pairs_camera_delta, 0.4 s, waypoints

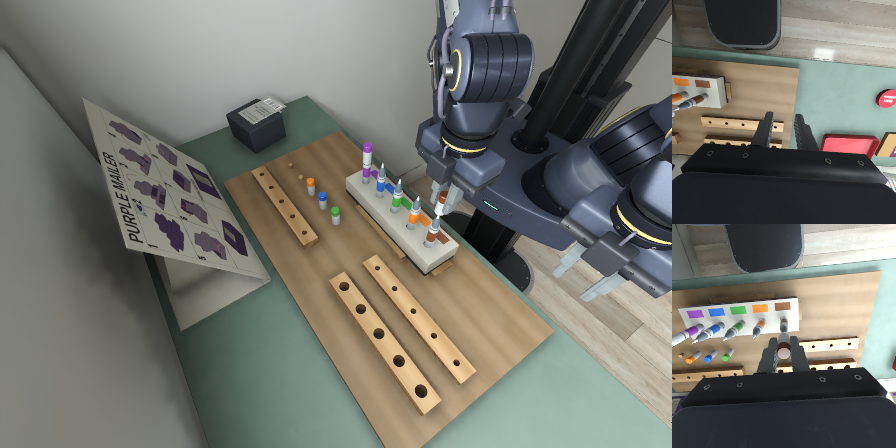R 178 -38 539, 4 59 80, 55 66 -52, 17. L 312 72 421, 4 59 80, 54 66 -51, 30. Camera 611, -4 -60 -80

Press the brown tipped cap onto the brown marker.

R: position x=+1 y=+6 z=+8 rotation rx=-0.1 ry=+0.0 rz=+0.0 grip=-17 | L: position x=+0 y=+0 z=+0
